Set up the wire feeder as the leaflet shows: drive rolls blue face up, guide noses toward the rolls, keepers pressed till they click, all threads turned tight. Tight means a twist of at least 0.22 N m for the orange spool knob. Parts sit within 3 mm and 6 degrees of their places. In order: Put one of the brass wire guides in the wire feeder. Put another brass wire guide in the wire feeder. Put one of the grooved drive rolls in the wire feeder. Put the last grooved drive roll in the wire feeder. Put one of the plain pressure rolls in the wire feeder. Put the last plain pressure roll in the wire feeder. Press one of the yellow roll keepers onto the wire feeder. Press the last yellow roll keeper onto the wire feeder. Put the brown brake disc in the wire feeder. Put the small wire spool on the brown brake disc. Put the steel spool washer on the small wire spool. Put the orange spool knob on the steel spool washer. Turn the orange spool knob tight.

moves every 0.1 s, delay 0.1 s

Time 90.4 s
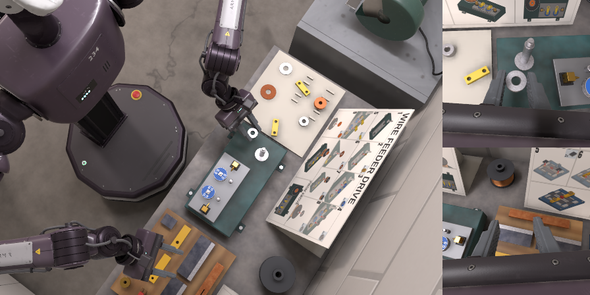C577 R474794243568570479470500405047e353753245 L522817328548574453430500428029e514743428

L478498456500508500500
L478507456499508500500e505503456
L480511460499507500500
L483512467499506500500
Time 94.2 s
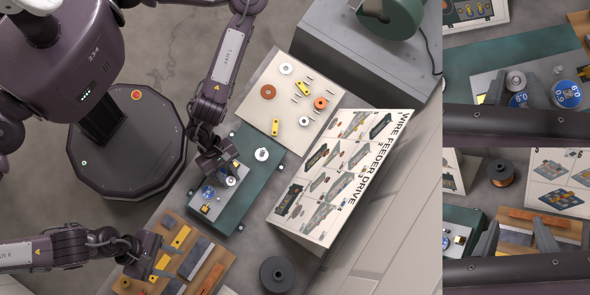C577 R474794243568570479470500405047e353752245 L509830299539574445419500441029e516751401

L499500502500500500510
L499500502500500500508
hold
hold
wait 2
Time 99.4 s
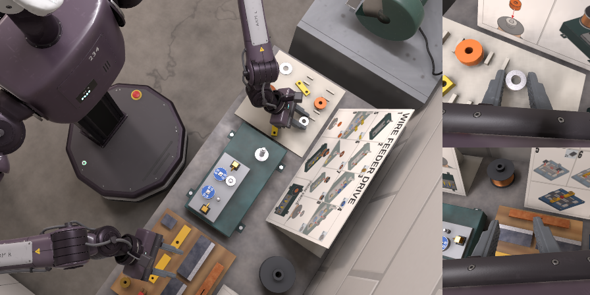C577 R474794243568570479470500405047e353753245 L566842349569570481474500403029e513753430

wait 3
L499490501
L498478500
L493467494500502500500
L485462487500504500500e501486498
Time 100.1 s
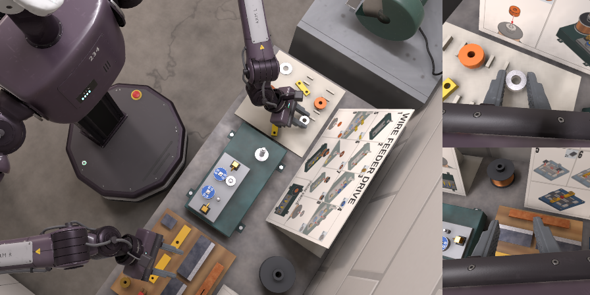C577 R474794243568570479470500405047e353753245 L565838348569570481474500403028e513752432

L478460480500505500500
L473460475500507500500
L470463472500508500500
L468466470500508500500
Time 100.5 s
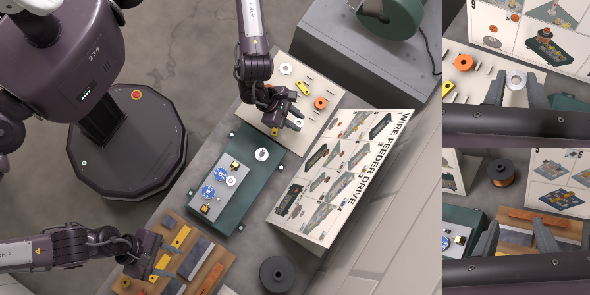C577 R474794243568570479470500405047e353753245 L557821340567570475466499406028e513746431

L465472468501508500500
L463478466501508500500
L462485464500508500500e505492463
L460492463500508500500e502494460
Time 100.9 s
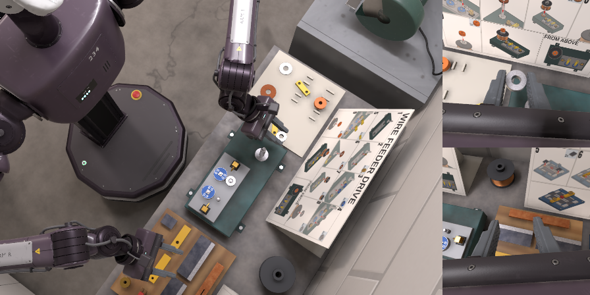C577 R474794243568570478470500405047e353753245 L542808326564570467454500411028e516743420

L459498463500508500500e501498457
L460503464500508500500
L460507464499508500500
L460511465499508500500
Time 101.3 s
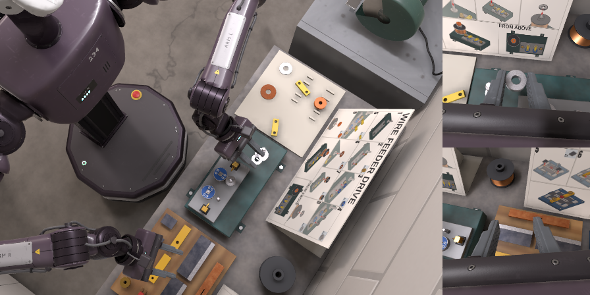C577 R474794243568570479470500405047e353753245 L524807309559570460444500417028e516741402

L461516466500508500500
L464519468500508500500
L469519473499507500500
L475518479499506500500e492508479
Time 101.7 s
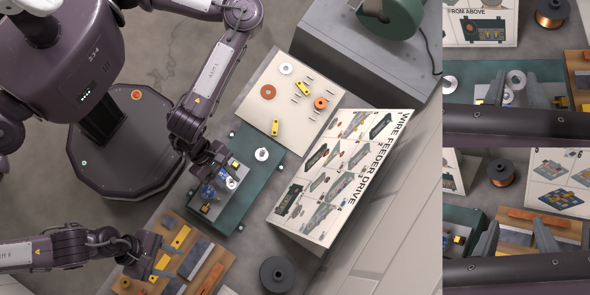C577 R474794243568570479470500405047e353753245 L507814293554570453434500425028e513746384

L484517488
L493515496
L498509500
hold
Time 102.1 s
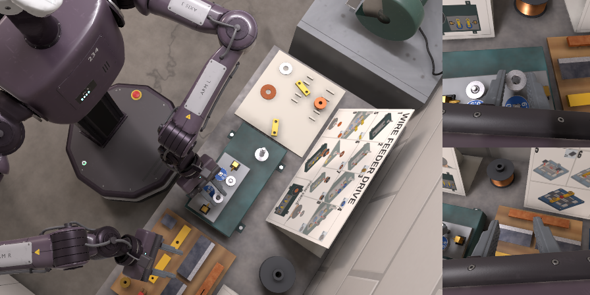C577 R474794243568570479470500405047e353753245 L500822286551570450430500428028e510750377

hold
hold
hold
L500499503
L500500504
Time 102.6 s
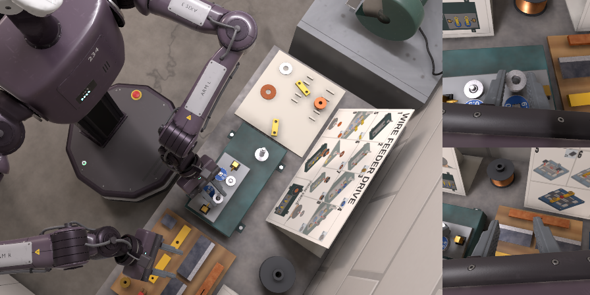C577 R474794243568570479470500405047e353753245 L500823286551570450430500428028e510750377

L499501503
L499502502
L499503501
L500503501
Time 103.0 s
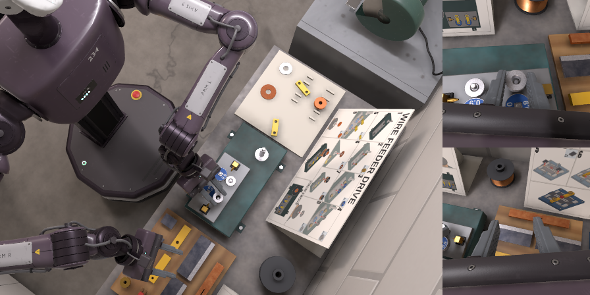C577 R474794243568570479470500405047e353753245 L500824287551570450430500428028e510750378

L500504501
L500504502500500500500
L499503502
L500503501
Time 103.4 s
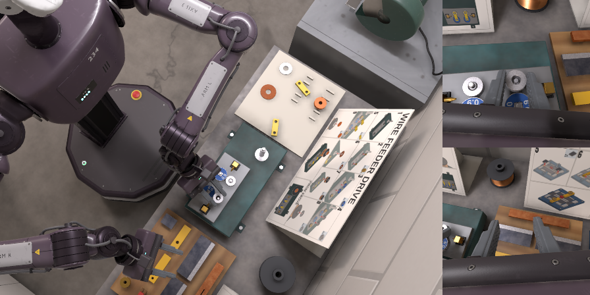C577 R474794243568570479470500405047e353753245 L500826287551570450430500428028e510752378

L500504501
L499504501
L499504502
L499503502
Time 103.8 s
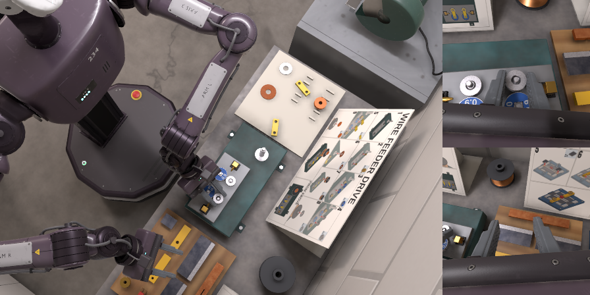C577 R474794243568570479470500405047e353753245 L500828287551570450430500428028e510752378

L499504502
L499504502
hold
hold
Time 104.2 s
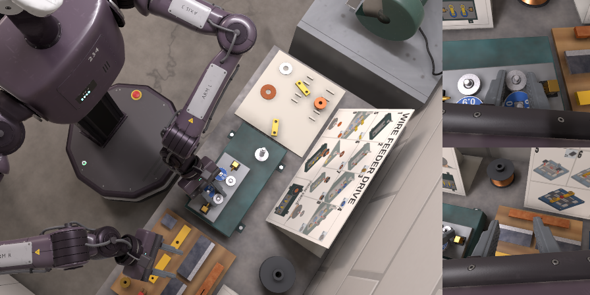C577 R474794243568570479470500405047e353753245 L500830287551570450430500428028e510753377

L499500502500500500510
L499500502500500500509
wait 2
L499498501
L499491501
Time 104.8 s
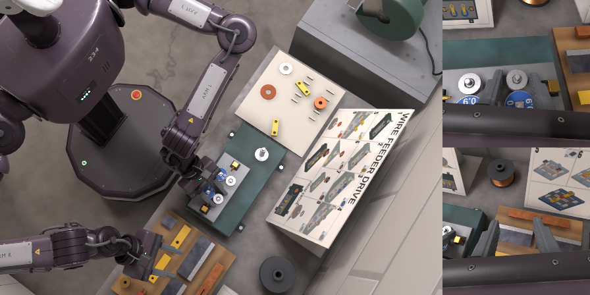C577 R474794243568570479470500405047e353753245 L500830287551570450430500428037e510753377

L501481502500501500500
L508474510500505500500
L515471519501509500493
L520473527501513500500
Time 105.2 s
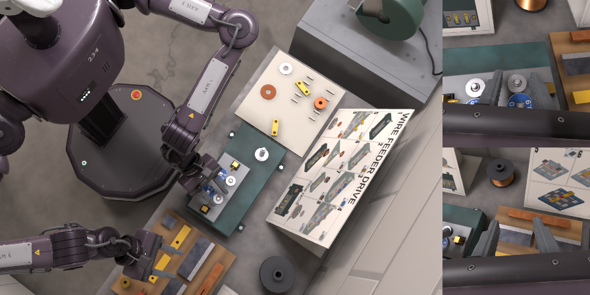C577 R473794243569570479470500405047e353753245 L501823288550570448428500431037e512749382

L524476532500515501500
L526480535500516501500
L527484536500517500500
L527490537500517500500
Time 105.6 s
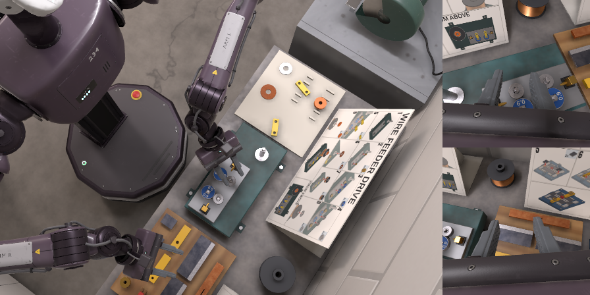C577 R474794243569570479470500404047e353753245 L513812304535571439413500451036e516740418

L528494538500517500500e486500560
L528500538501517500500e483502552
L528506538501517500500e484505539
L527514537501517501500e486505530
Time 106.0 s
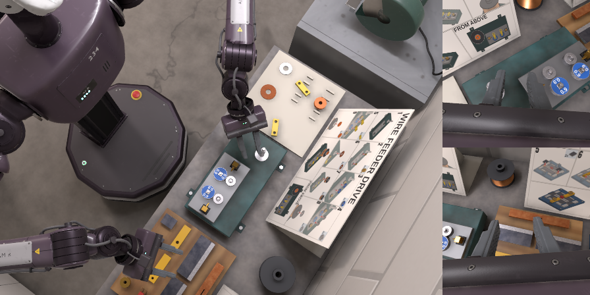C577 R474794243568570479470500405047e353752245 L525811320518571432403501474030e509741442

L526518536500517500500e489505520
L523523533500517500500
L521527531501516500500
L517527527501514500500
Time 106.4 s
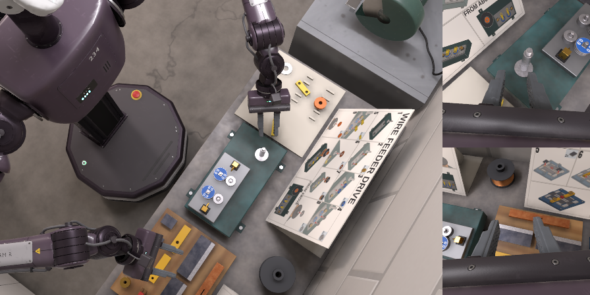C577 R474794243568570479470500405047e353753245 L536818334502572430400500497030e506742448

L513523520501511500500
L507519512500506500500
L502515505500503500500
L500508502
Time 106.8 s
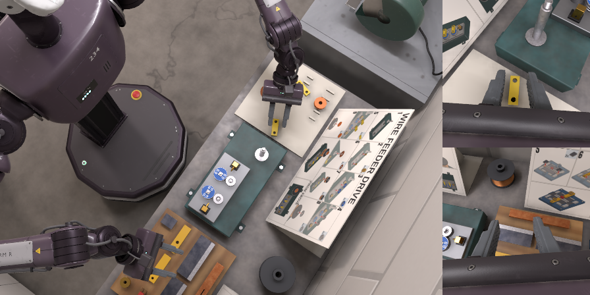C577 R474794243568570479470500405047e353753245 L542829342491572431401500514030e507745446

hold
L499500501
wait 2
L499499500
hold
L499499499
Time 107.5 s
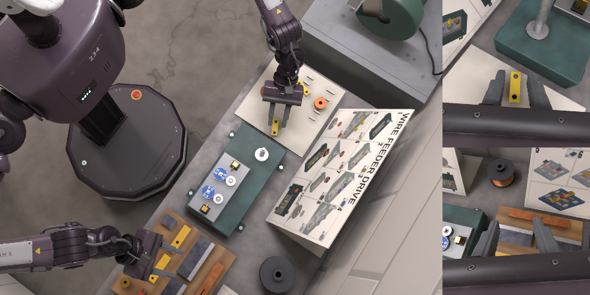C577 R474794243568570478470500405047e353753245 L542832343490572432401500515030e507745445

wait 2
L499499501
hold
L499503501
L498509501
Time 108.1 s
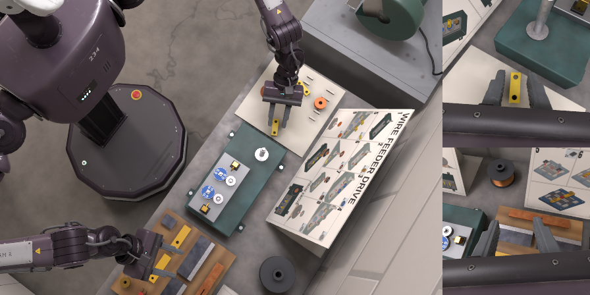C577 R474794243568570479470500405047e353753245 L542832343490572432401500515030e507745445

L498515501500499500500
L499516501
L499515501
L499513501
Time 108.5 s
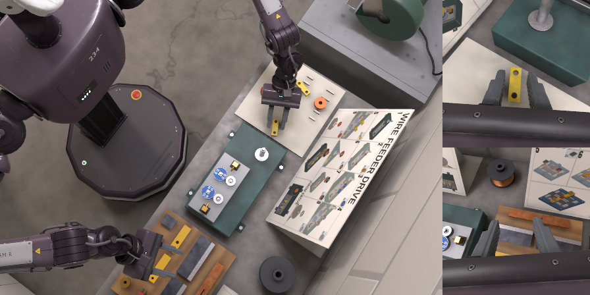C577 R474794243568570478470500405047e353753245 L542838343490572432401500514030e508747444

L499509501
L499504500
L499500500
hold
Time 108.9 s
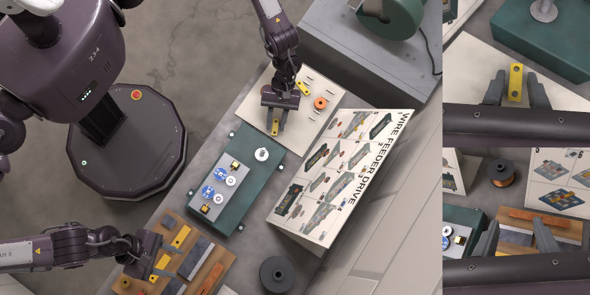C577 R474794243568570479470500405047e353753245 L542842343491572432401500514030e509749442

L499499501500500500477
hold
hold
hold
hold
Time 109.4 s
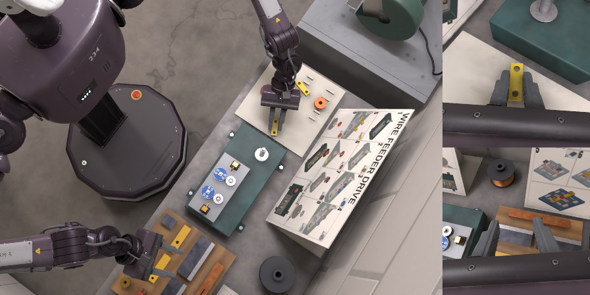C577 R474794243568570478470500405047e353753245 L542842343490572432401500514017e509749442

hold
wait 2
L499490500
L499480500500499500500
L496469496500496500500
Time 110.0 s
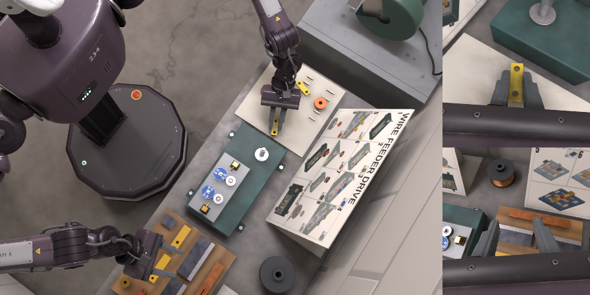C577 R474794243568570479470500405047e353753245 L542839343491572431401500513017e508748443

L493463492500492500500
L489461488500487500500e493489511
L486464485501484500500
L485465483500483500500
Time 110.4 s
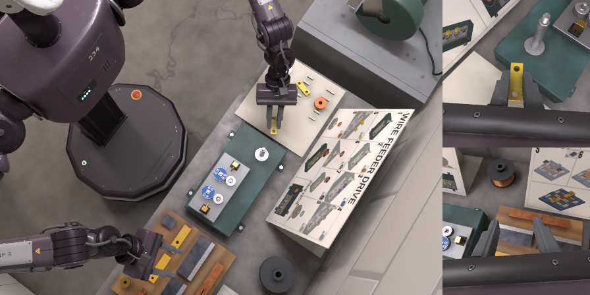C577 R474794243568570478470500405047e353752245 L538821338504573431400500495017e505743450

L485468482500483500500
L484472481500483500500
L481476480500483500500
L479482478500483500500
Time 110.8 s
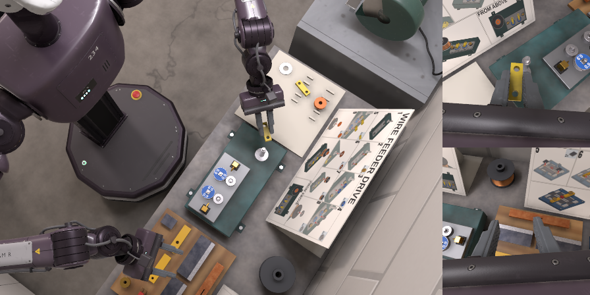C577 R474794243568570479470500405047e353752245 L532810330519573434404500472017e505742449

L477488475500483500500e518487463
L475496474500482500500
L474502473500482500500
L474507474500482500500
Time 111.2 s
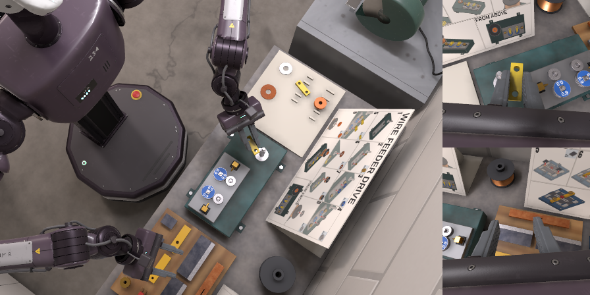C577 R474794243568570478470500405047e353753245 L521807319536573441415500447017e512737435

L475512475500482500500
L476516477500482500500
L477519479500483500500
L480519482500485500500e488505432
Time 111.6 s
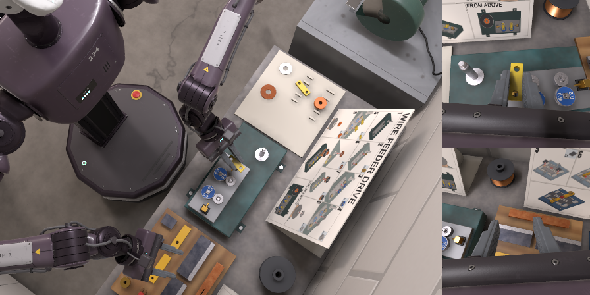C577 R474794243568570479470500405047e353753245 L511813308550573453432500427017e516736404

L484519486500488500500e484498444
L490517493500493500500e486492463
L495515499500497500500e491493481
L499509502e496497492
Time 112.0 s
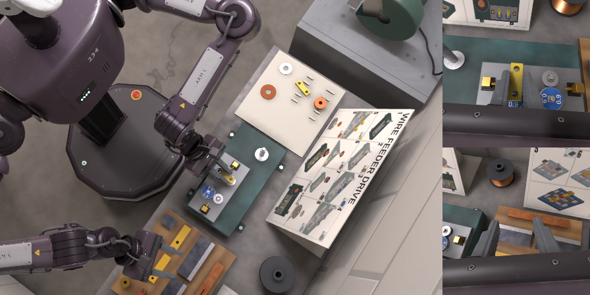C577 R473794243568570479470500405047e353753245 L505821302557573461443500418017e510736379

hold
hold
hold
hold
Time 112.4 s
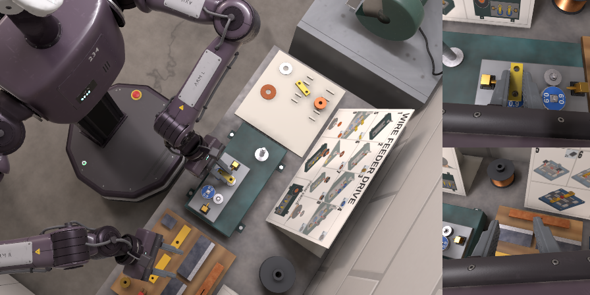C577 R474794243568570479470500405047e353753245 L505823302557573461444500417017e509735377

hold
hold
L500500503
hold
hold
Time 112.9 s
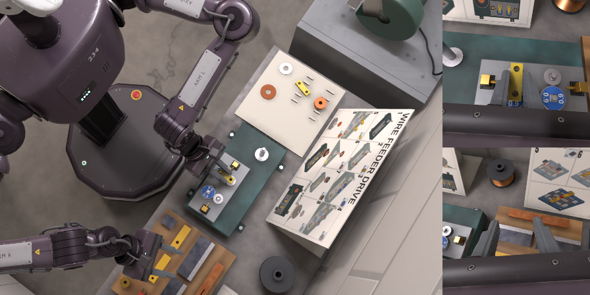C577 R474794243568570479470500405047e353753245 L505823302557573461444500417017e509735377

hold
hold
L499499500499500499500
L499500500
L500502501
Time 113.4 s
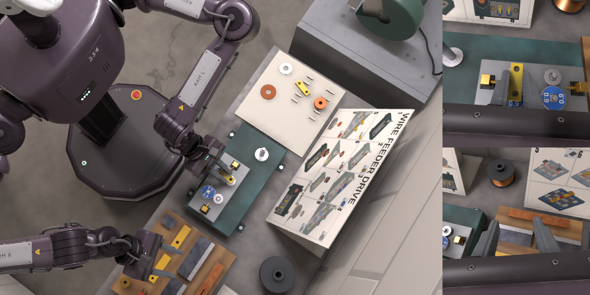C577 R474794243568570479470500405047e353753245 L505823302557572461444500417017e509735377

L500503501499500500500
L500503501
L500504502
L499504502
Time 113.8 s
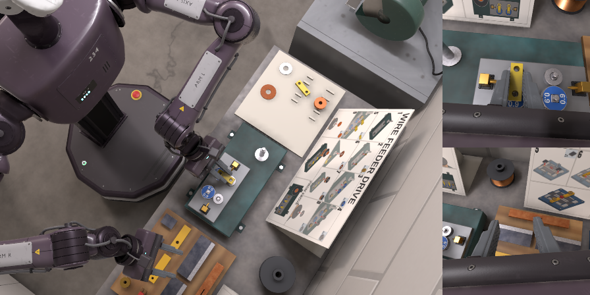C577 R474794243568570479470500405047e353753245 L505824302557572460444500417017e509736377

L499504501
L500505501
L500505501
L499505502
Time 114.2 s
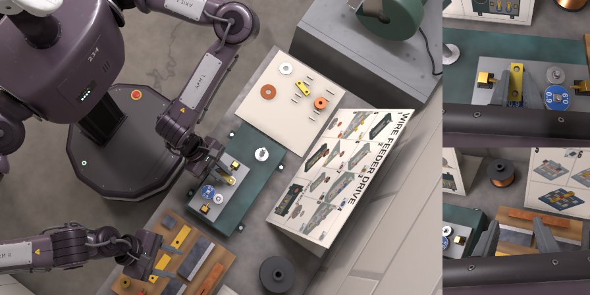C577 R474794243569570479470500405047e353753245 L505826302558571460444500417017e509738377

L499507502
L499510502
L499510501
hold
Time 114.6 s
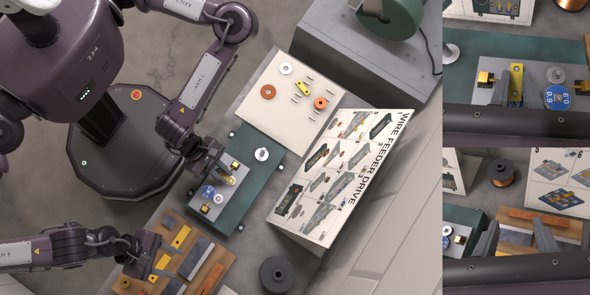C577 R473794243569570479470500405047e353753245 L505827302559570460444500417017e509738376

hold
L499504501
L499499501
L499498501
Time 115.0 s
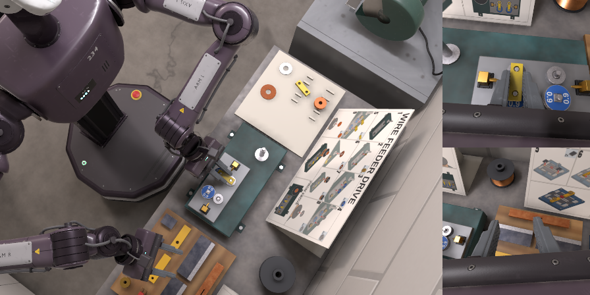C577 R474794243568570479470500405047e353753245 L505827302558571460444500417017e509738376

hold
hold
hold
L499499501
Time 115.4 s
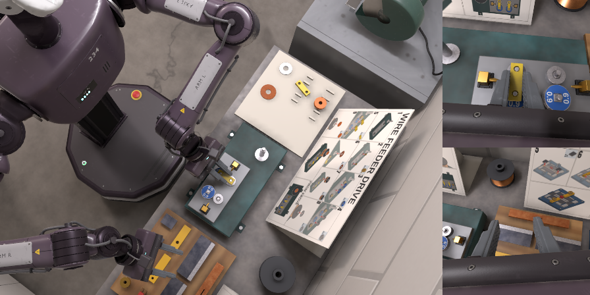C577 R474794243568570479470500405047e353753245 L505827302558571460444500417017e509738377

L499499501500500500510
L499499501500500500508
hold
hold
hold
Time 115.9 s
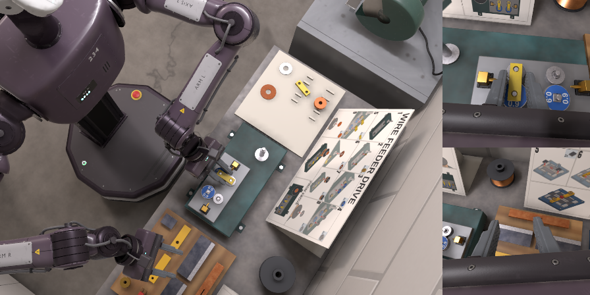C577 R474794243568570479470500405047e353753245 L505826302558571460444500417025e509738376

L500500502
hold
hold
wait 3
L499489502
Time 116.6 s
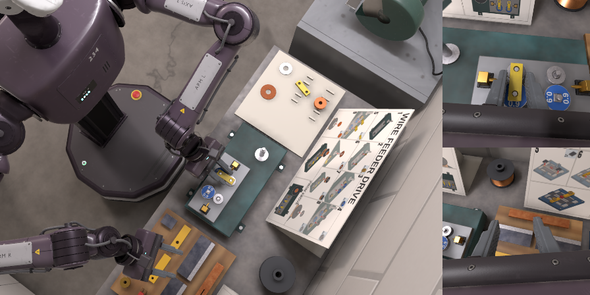C577 R474794243568570479470500405047e353753245 L505827302558571460444500417025e509738377

L502477504500499501540
L511472515500494501540e500475509
L521472527500488501540e496462509
L529474535500483501540e493457512
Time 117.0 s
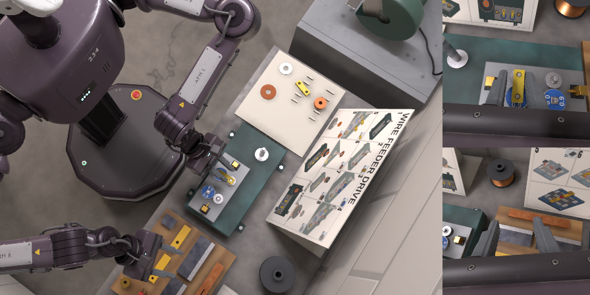C577 R474794243568570479470500405047e353753245 L507819305559572463447499415025e510732379

L533478540500481502536e491458515
L534483542500481502500e494467520
L534486543500481502500e500483524
L535490544500481502500e505496527
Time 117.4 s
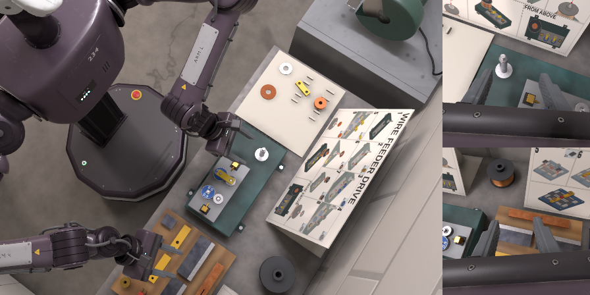C577 R474794243569570479470500405047e353753245 L521809321565573479471498404066e507714387

L535494544501481502500e506500526
L534498544501481502500e505502524
L534501544500481501500e505505522
L533505542500481501500e506508519
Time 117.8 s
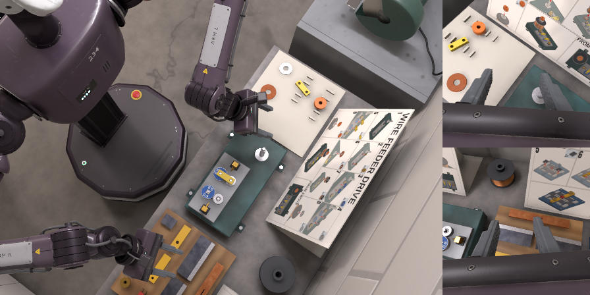C577 R474794243568570479470500405047e353753245 L537807340565576499500498400066e509713399

L532510542500481501500e506510515
L530517541500481502500e506513511
L529522539500482502500
L527526537500482501500
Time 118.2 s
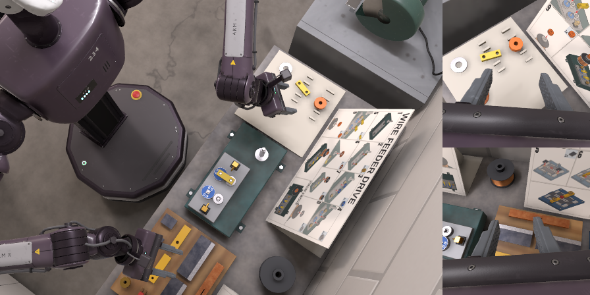C577 R474794243568570479470500405047e353752245 L551811358561577517529498404066e511717407

L525529535500482501500
L522528531500484501500
L518525526500486501500
L511521516500491501500
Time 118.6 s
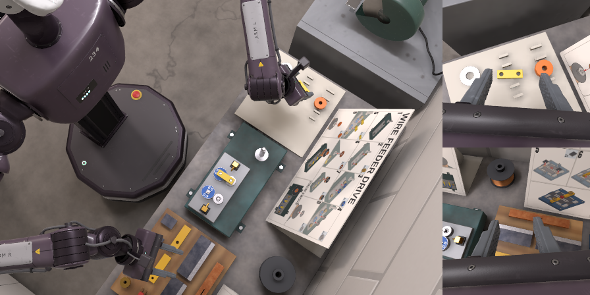C577 R474794243568570479470500405047e353753245 L563824373552579533554499416066e514726409

L504517507
L500509502
hold
hold
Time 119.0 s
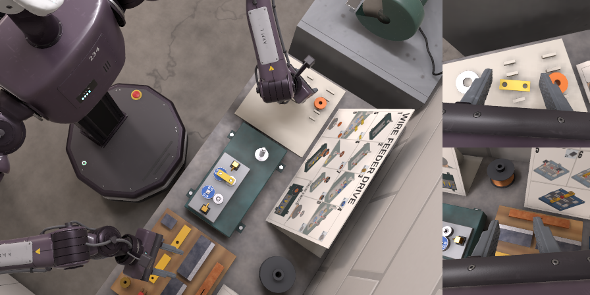C577 R474794243568570479470500405047e353752245 L566832378549579537560500420066e515731407

hold
hold
L500507501500499500500
L500514501
L499517500
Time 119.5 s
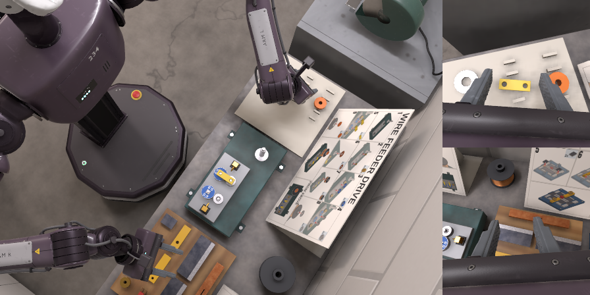C577 R474794243568570479470500405047e353752245 L566834378548579538561500421066e516732407

L499517500499500500500e502515497
L499515501e502516500
L499512502e501513501
L499506501e501510500
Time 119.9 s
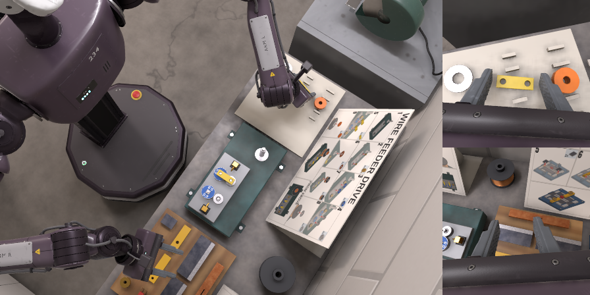C577 R474794243568570479470500405047e353753245 L566841378548579537561500421066e516737406

Le500504499
hold
L499499501500500500475
hold
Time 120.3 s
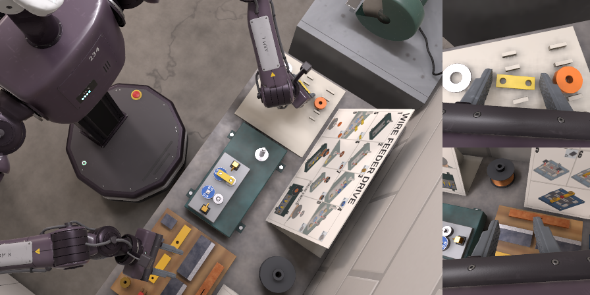C577 R474794243568570479470500405047e353753245 L566842378548579537561500421066e517739406

hold
hold
hold
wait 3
L499489500
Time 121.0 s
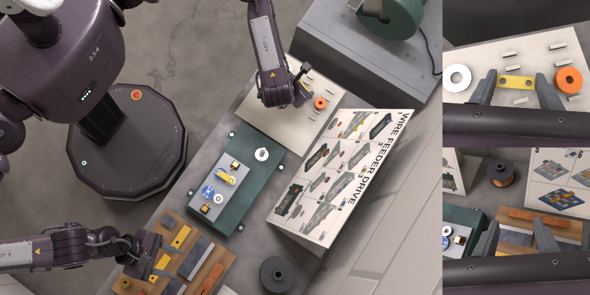C577 R474794243568570479470500405047e353753245 L566842378548579537561500421053e517739406

L499479499500501500500
L496472495500506500500
L492470489500512500500
L490474486500516500500
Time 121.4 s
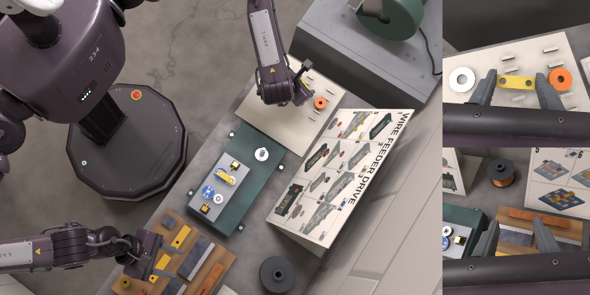C577 R474794243568570479470500405047e353753245 L566834376550579535558500418053e516735409

L489480483500518500500
L488483482500518500500
L488482482500518500500e496487509
L487482482500518500500e496488510
